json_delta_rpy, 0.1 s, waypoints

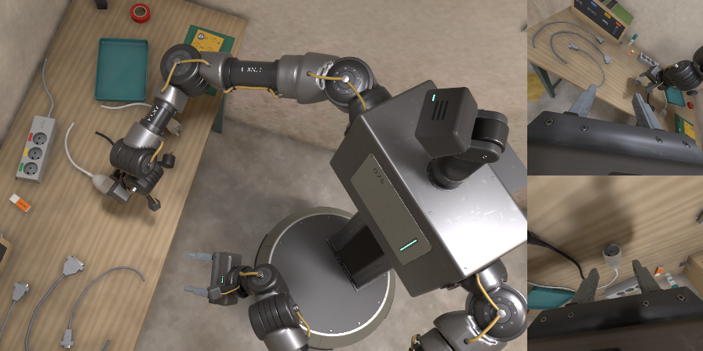R 576 -445 100, 30 -35 -89, 84 53 7, 60. L 517 -113 281, 56 -58 -59, -52 -80 29, 64. Camera 605 97 1617, -25 -24 -94, -87 48 10

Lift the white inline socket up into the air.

{"right": {"position": {"x": 2.9, "y": 0.8, "z": -10.9}, "rotation": {"roll": -1.2, "pitch": 2.2, "yaw": -2.0}}, "left": {"position": {"x": 0.4, "y": -0.8, "z": 0.4}, "rotation": {"roll": 0.2, "pitch": -0.2, "yaw": -0.5}}}
